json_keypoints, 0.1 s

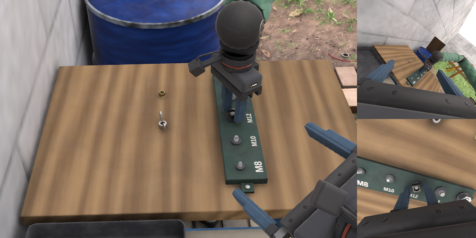R 647 -338 890, 0 0 -100, 29 -96 0, 34. L 726 32 1135, 26 -94 -23, -86 -33 40, 110. Camera 931 389 1575, -16 -72 -68, -97 24 -1
{"right": {"points": [647.1, -337.7, 1009.8, 638.8, -312.0, 889.7, 654.8, -364.0, 889.8]}, "left": {"points": [694.4, 144.3, 1161.7, 670.1, 10.0, 1160.3, 781.4, 53.4, 1108.9]}}

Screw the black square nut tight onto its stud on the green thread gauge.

{"right": {"points": [647.7, -337.4, 1010.0, 644.2, -327.9, 890.0, 650.2, -347.4, 890.0]}, "left": {"points": [694.3, 144.3, 1161.6, 670.1, 10.0, 1160.3, 781.4, 53.4, 1109.0]}}
